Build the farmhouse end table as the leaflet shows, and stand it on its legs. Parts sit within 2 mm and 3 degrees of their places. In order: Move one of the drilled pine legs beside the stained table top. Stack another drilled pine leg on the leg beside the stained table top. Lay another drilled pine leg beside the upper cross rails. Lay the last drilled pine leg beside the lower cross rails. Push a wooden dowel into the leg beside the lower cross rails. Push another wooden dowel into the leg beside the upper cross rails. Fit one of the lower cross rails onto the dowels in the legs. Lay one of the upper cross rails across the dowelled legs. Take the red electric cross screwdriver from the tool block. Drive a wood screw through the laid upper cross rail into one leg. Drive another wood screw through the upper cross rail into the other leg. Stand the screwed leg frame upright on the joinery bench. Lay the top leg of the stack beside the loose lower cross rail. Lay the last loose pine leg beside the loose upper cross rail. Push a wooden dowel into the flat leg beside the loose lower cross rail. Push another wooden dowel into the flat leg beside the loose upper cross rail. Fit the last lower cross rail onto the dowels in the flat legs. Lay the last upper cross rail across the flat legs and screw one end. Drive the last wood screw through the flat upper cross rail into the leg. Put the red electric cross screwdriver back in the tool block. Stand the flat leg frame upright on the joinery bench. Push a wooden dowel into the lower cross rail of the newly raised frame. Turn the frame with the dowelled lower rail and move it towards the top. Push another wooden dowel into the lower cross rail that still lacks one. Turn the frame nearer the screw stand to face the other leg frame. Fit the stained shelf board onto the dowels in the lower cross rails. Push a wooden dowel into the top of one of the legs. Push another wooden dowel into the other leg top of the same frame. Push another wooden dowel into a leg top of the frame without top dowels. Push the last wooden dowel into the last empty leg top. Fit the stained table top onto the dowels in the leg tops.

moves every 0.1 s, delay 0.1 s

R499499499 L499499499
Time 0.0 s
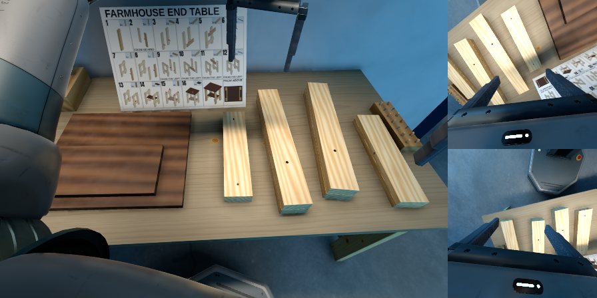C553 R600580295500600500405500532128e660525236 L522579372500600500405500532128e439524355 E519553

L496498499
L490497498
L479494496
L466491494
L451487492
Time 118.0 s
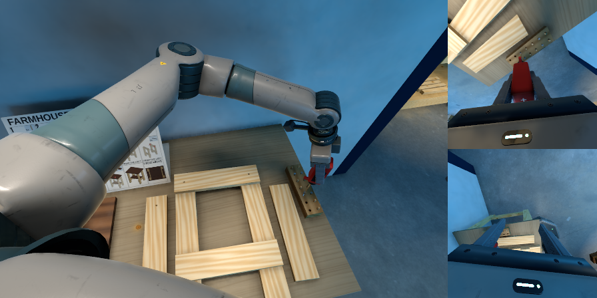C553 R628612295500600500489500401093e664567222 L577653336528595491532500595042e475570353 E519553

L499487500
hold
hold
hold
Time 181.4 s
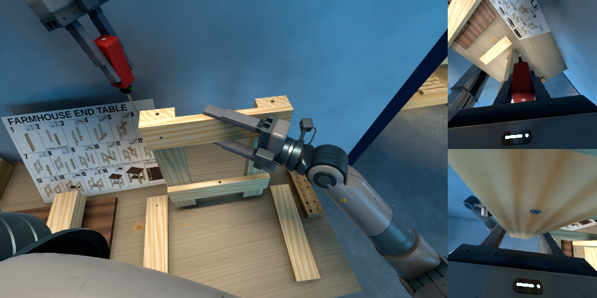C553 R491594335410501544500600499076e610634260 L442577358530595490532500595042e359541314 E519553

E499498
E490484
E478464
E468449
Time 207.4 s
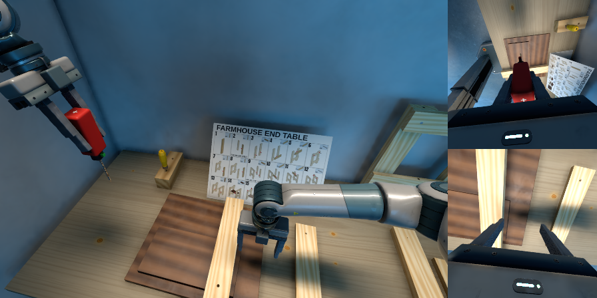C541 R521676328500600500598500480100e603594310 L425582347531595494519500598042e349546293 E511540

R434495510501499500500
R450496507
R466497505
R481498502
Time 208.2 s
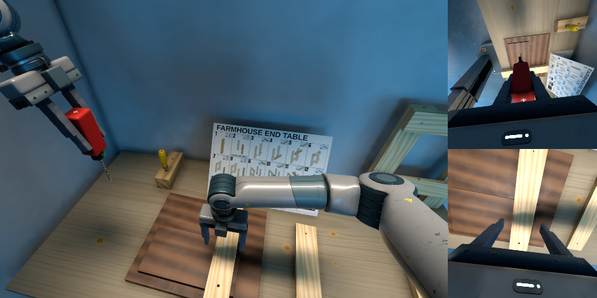C541 R500675331500600500598500481100e583596316 L426582347531595494519500598042e350546293 E511540

R501499499
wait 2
R502500499
hold
R502500498
R502499498
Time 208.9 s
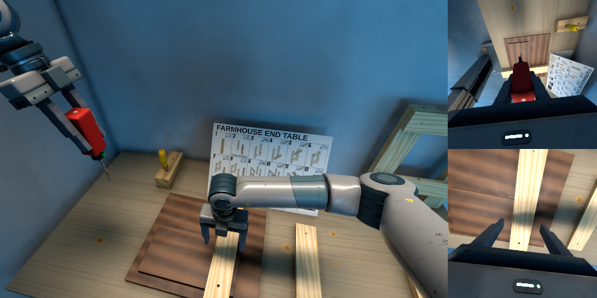C541 R501675331500600500598500481100e584596316 L426582347531595494519500598042e350546293 E511540

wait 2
R501499499
hold
R501501499
R501506499
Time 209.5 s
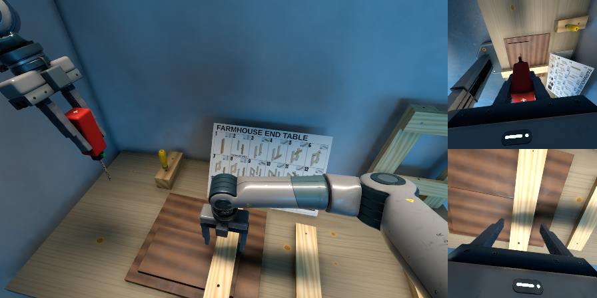C541 R501675331500600500598500481100e584596316 L426582347531595494519500598042e350546293 E511540

R501514499
R501524499
R501531499
R501534499
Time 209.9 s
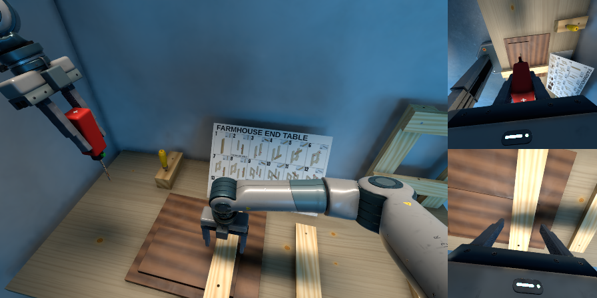C541 R501681331500600500598500480100e583599315 L426582347531595494519500598042e350546293 E511540

R501534499e494516494
R501533498
R501529499
R500524499
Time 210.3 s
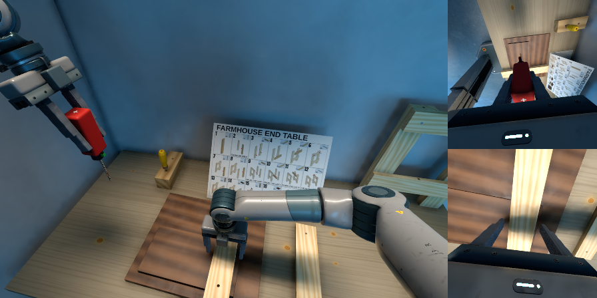C541 R501692331500600500598500480100e582604313 L426582347531595494519500598042e350546293 E511540

R500516499
R500509499
hold
hold
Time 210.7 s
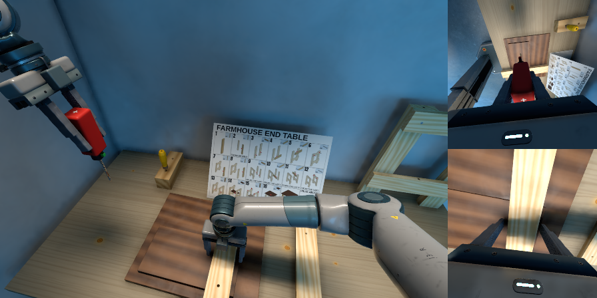C541 R501696331500600500598500481100e581606312 L426582347531595494519500598042e350546293 E511540

R501499499500499500460
R501499499500499500460
R501499499500500500460
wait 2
R501499499501500500460
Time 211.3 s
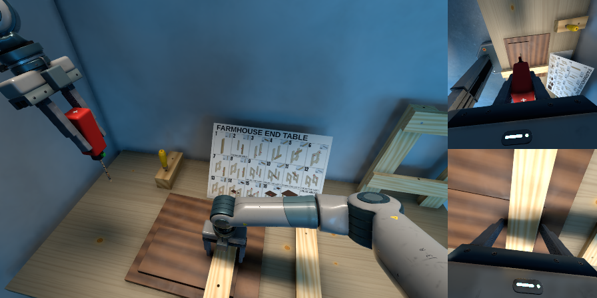C541 R501696331500600500598500481079e581606312 L426582347531595494519500598042e350546293 E511540

R500499499501500500490
R500499499501500500490
R500499499501500500490
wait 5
R501492499
R502486498
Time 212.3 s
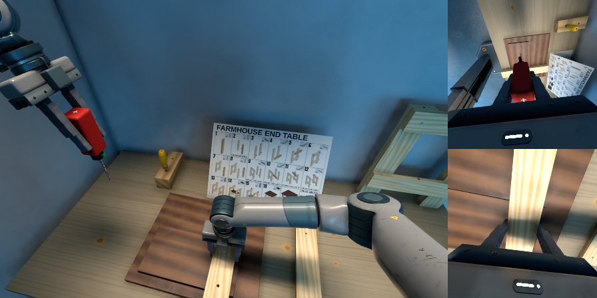C541 R501696331500600500598500481074e581606312 L426582347531595494519500598042e350546293 E511540

R506479497
R513476495
R526479491
R540487486
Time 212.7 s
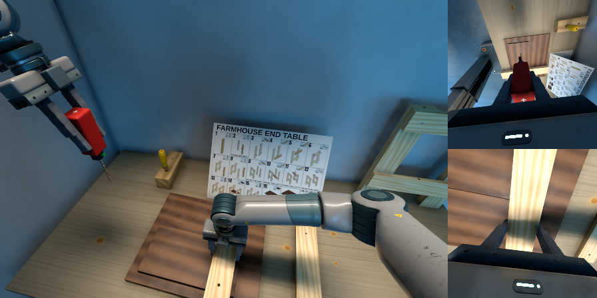C541 R503691331500600501598500481074e585603312 L426582347531595494519500598042e350546293 E511540

R557494480499501500500
R570498476e565492478
R580499473499502500500e573490471
R584499470e575488465
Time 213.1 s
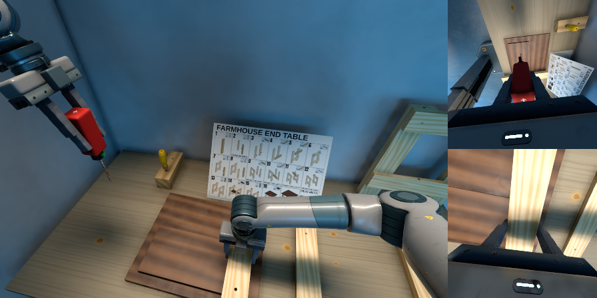C541 R520690325500600500598500480074e604601306 L426582347531595494519500598042e350546293 E511540

R586499470e575486459
R586499469500502500500e573484454
R585500470e569482450
R583500473e564481448
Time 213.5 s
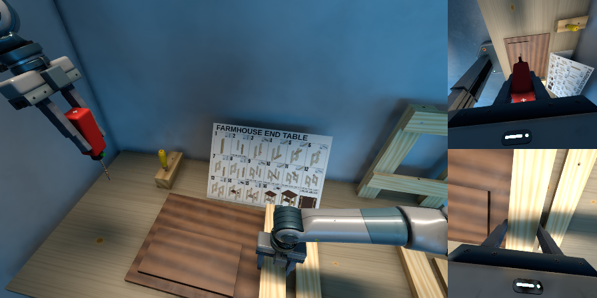C541 R546690317500600501598500479074e627597292 L425582347531595494519500598042e349546293 E511540

R581502479499501500500e557480448
R579504488499502500500e549479451
R577507500e539481457
R575511510500502499500e531481465
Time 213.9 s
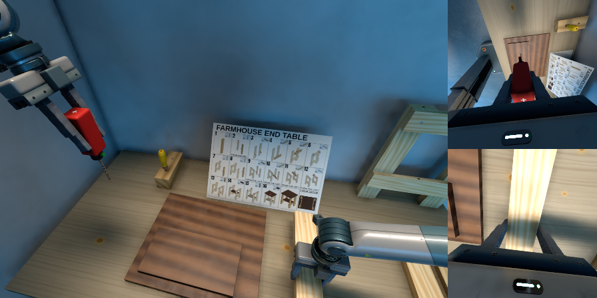C541 R571691311499600500597500478074e644591277 L425582347531595494519500598042e349546293 E511540

R571513518
R564514521501502499500
R551517519
R536520514
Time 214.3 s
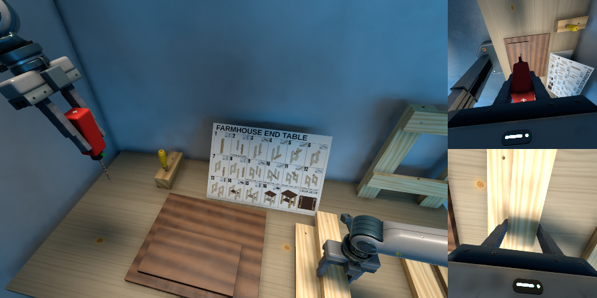C541 R592696317500600499597500476074e650587269 L425582347531595494519500598042e349546293 E511540

R521521508
R510518503
R504511501
R501505499
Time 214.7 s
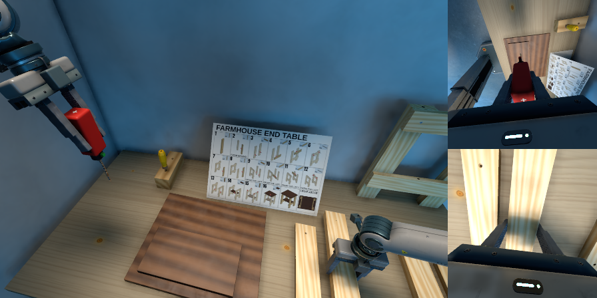C541 R599703319500600500597500475074e649590268 L425582347531595494519500598042e349546293 E511540

hold
hold
hold
hold
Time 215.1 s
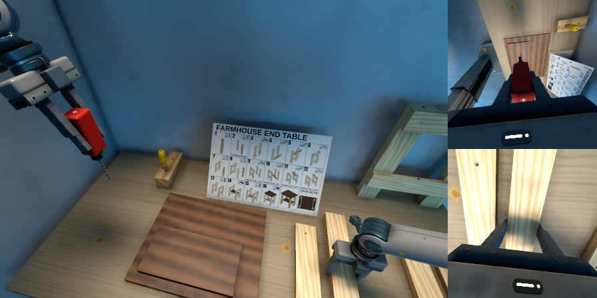C541 R599704319500600500597500475074e649590268 L425582347531595494519500598042e349546293 E511540

hold
R499497500
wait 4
R500499499
R500501499500499500500
R500502499
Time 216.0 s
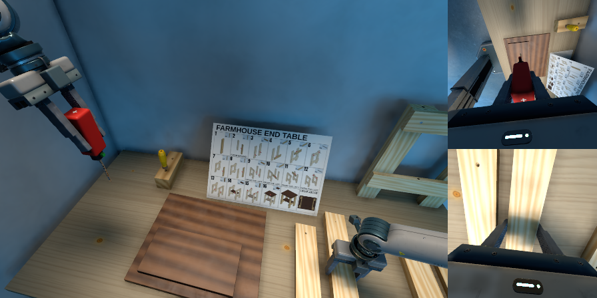C541 R599704320500600500597500475074e649591269 L425582347531595494519500598042e349546293 E511540

R500502499
R500501499
R500501499
hold
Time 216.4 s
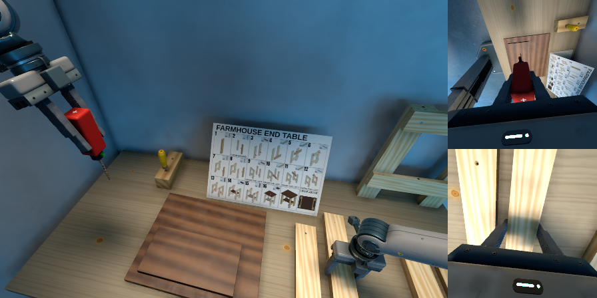C541 R599706320500600500597500476074e649591269 L425582347531595494519500598042e349546293 E511540

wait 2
R501497499
R501495499
R501496499500501500500
R501497498
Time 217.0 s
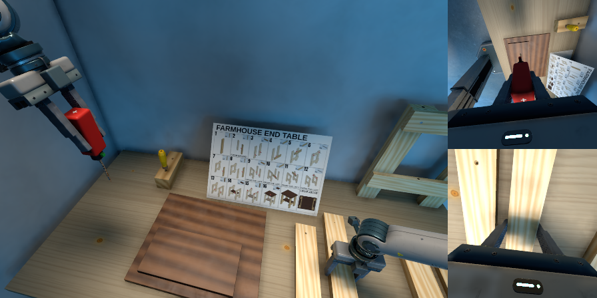C541 R599706320500600500597500476074e649591269 L425582347531595494519500598042e349546293 E511540

R501499498
hold
R500499499
R500499499
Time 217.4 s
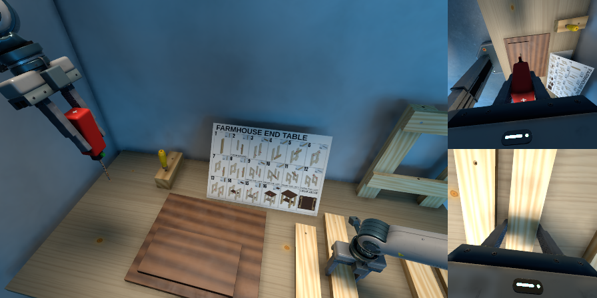C541 R599706320500600500597500475074e649591268 L425582347531595494519500598042e349546293 E511540

hold
hold
R500500499500500500520
hold
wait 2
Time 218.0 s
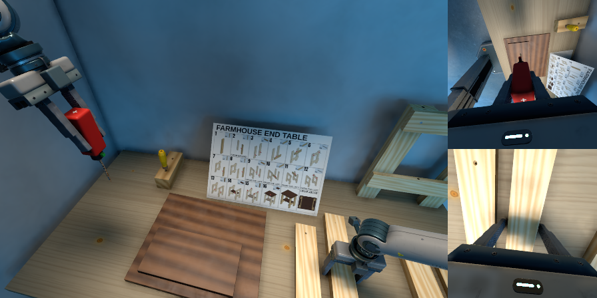C541 R599706320500600500597500475094e649591269 L425582347531595494519500598042e349546293 E511540

R501497499
R501491499e501494502
R501482499e504488501
R502471499
R508467498501500500500
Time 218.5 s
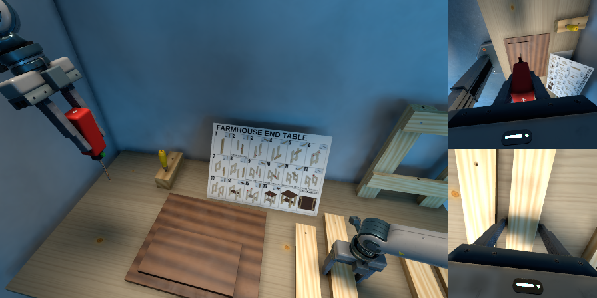C541 R599703320500600500597500475094e650589268 L425582347531595494519500598042e349546293 E511540

R517468498502500500500
R530474497504500499500
R544479497506499499500
R556482497507499498460
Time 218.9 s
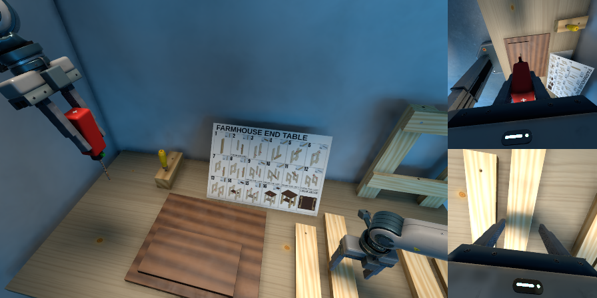C541 R605694319501600503597500476094e655583262 L425582347531595494519500598042e349546293 E511540

R564484497508499498460e521479458
R568485497509499498460e519479458
R570487496509499498465
R572490496509499498500
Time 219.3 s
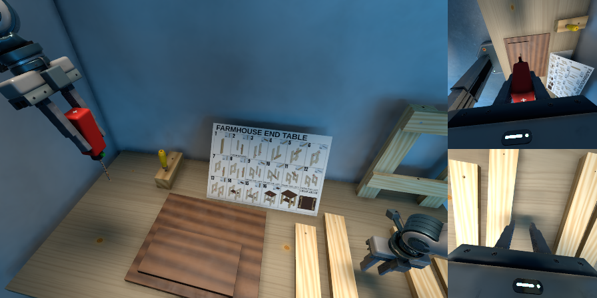C541 R624689319503599511597500477024e662576248 L425582347531595494519500598042e349546293 E511540

R573493496510499498500
R576495496510499497500
R579496496511499497500
R582496496511499497500
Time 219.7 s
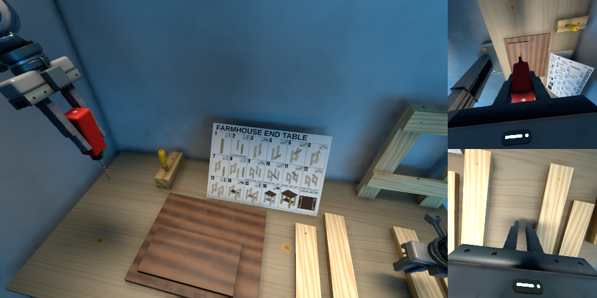C541 R646687318504598521598500478019e665573235 L425582347531595494519500598042e349546293 E511540

R583496496511499497500e504492473
R584496496511499497500e503492479
R585495496512499497500
R585495496512499497500
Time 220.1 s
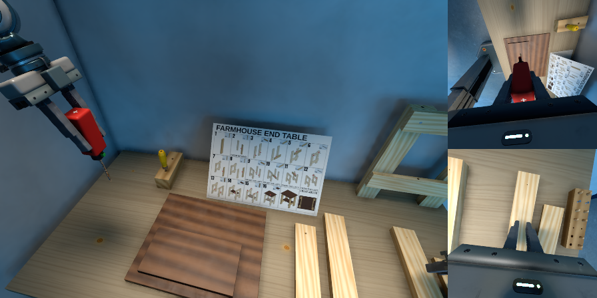C541 R672687317506595532598501479019e666571228 L425582347531595494519500598042e349546293 E511540

R584495496512499497500
R579495496511499497500
R571495497510500497500
R557495497508500497500
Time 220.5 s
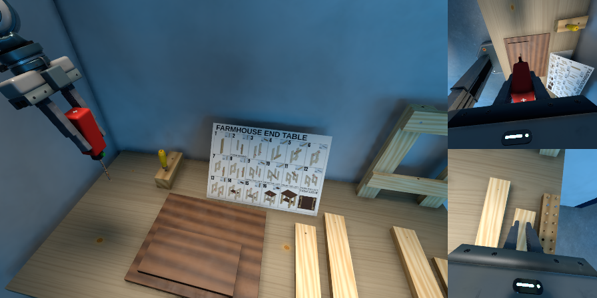C541 R697685317508590543598501480019e666572225 L425582347531595494519500598042e349546293 E511540

R541496498506500498500
R525497499
R513498499
R505499499501500499500
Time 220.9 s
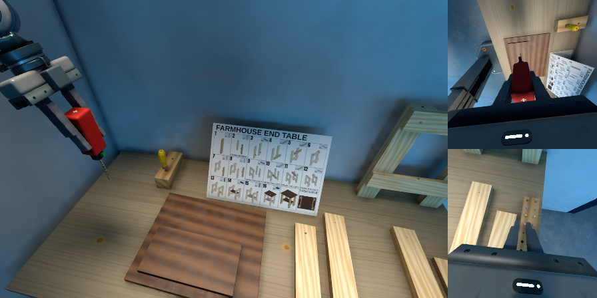C541 R710684316509587548598501480019e665575226 L425582347531595494519500598042e349546293 E511540

hold
hold
hold
R500504502
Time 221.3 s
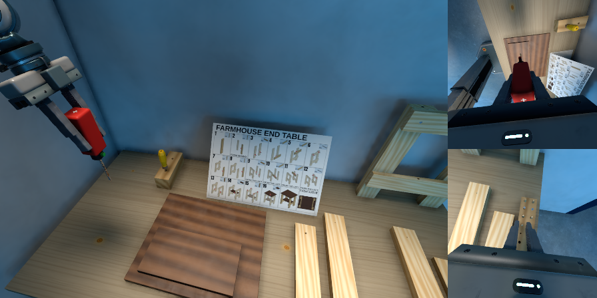C541 R711685316510587549598500480019e665576226 L425582347531595494519500598042e349546293 E511540

R501510506
R502519511
R502524513
R502524511
